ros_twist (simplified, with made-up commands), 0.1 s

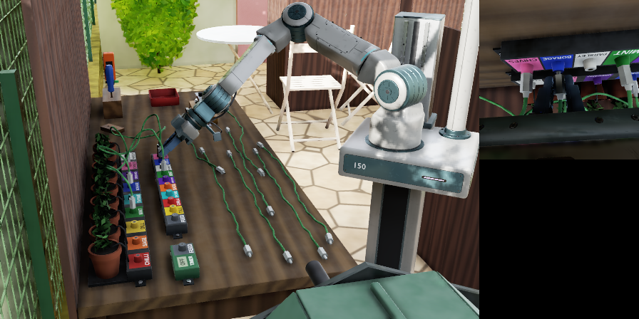R 302 -629 64, 46 -58 -68, 78 62 0, 15. Base. Camera 1598 256 699, -83 -40 -39, -44 90 0

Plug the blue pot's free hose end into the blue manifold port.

twist: {linear: {x: -0.001, y: 0.001, z: -0.026}, angular: {x: 0.00, y: 0.00, z: 0.00}}
gripper: {position: 0.000}
cmd_vel: {linear: {x: 0.000, y: 0.000}, angular: {z: 0.00}}
